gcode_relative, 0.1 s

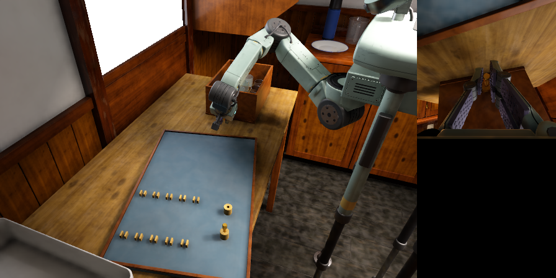R 608 109 42, 29 -57 -77, 96 20 21, 11. Base. Camera 120 952 665, 45 -67 -59, -83 -55 -1

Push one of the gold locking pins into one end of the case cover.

G91 G1 X0.4 Y-2.1 Z0.1 A0.0 B0.0 C0.0 S6.9
